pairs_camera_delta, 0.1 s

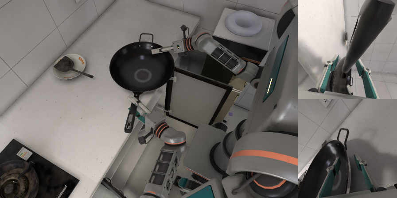R 48 -266 1141, -82 4 58, 54 -30 79, 49. L -75 25 928, -67 -53 52, 2 -72 -70, 62. Camera 1333, -3 -51 -86

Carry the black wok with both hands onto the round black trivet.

R: position x=+1 y=+1 z=+2 rotation rx=+0.1 ry=+0.0 rz=+0.1 grip=+22 | L: position x=+0 y=+2 z=+0 rotation rx=-0.1 ry=+0.1 rz=-0.1 grip=+7
